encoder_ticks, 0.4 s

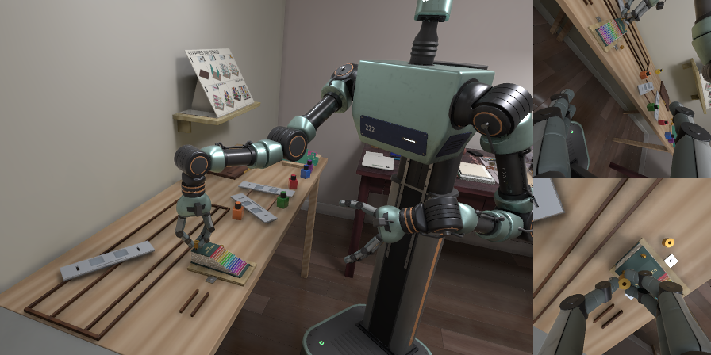R joints 53 -7 43 -4 -96 -169, 660 -164 83, 0 0 -100, -99 10 0, 5, tips 0 -11 145, 12 11 147, -12 10 146. L joints -30 13 139 60 -72 95, 331 75 149, 35 -79 -50, -27 -60 75, 126, tips 0 75 145, 12 -74 147, -12 -74 147. Torso joints 731. Base. Camera 957 594 615, -52 -76 -39, -83 55 5
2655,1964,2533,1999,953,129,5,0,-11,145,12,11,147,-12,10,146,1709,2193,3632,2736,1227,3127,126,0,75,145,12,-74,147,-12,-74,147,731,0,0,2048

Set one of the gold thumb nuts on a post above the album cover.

2651,1970,2531,2001,959,111,0,0,-3,141,12,2,143,-12,4,143,1709,2192,3632,2735,1227,3127,126,0,75,145,12,-73,147,-12,-74,147,731,0,0,2048
